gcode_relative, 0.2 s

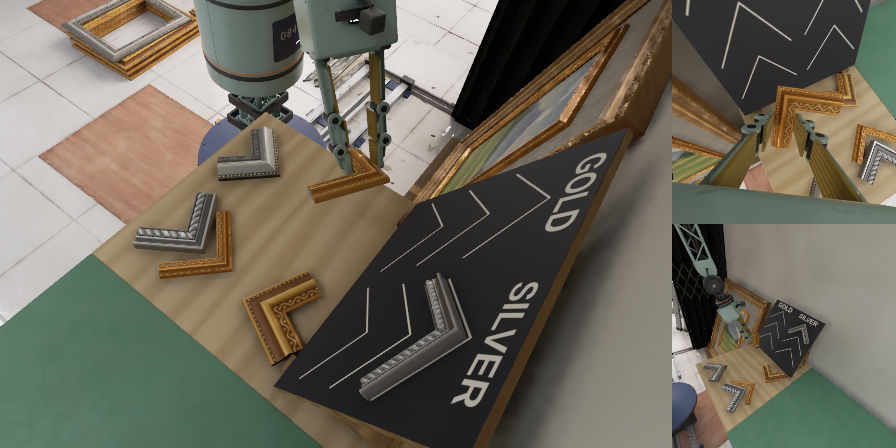R 590 -375 167, 42 -22 -88, -56 -83 -6, 39. Base. Camera 791 -793 687, -25 47 -85, 81 59 8

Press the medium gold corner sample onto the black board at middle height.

G91 G1 X19.1 Y2.0 Z22.1 A1.3 B-7.6 C-0.3 S0.5
